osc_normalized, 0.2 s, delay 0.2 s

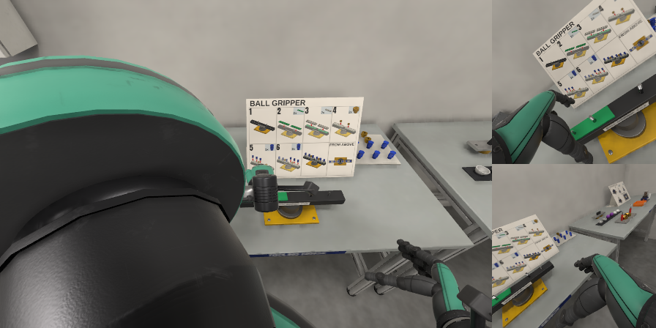R 383 45 176, -2 76 -65, 100 2 0, 96, tips 15 -12 123, 21 106 124, 4 106 125, -13 107 122, -28 104 102. L 297 365 121, 12 12 -99, -50 -85 -17, 96, tips 15 12 123, 23 -102 126, 6 -103 126, -10 -40 66, -22 -39 60. Base. Head 58 46. Camera 44 68 636, 37 59 -72, 85 -53 0

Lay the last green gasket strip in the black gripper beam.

[0.000, 0.000, 0.000, 0.000, 0.000, 0.000, -1.00, 0.000, 0.000, 0.000, 0.000, 0.000, 0.000, 0.000, 0.000, 0.000, 0.000, 0.000, 0.000, 0.000, 0.000, 0.000, -0.021, 0.102, 0.070, -0.035, 0.022, 0.056, -0.69, 0.000, -0.072, -0.001, 0.003, 0.066, -0.001, 0.001, 0.054, -0.003, 0.000, 0.000, 0.000, 0.000, 0.000, 0.000, 0.000, 0.000, 0.000, 0.000, 0.000]
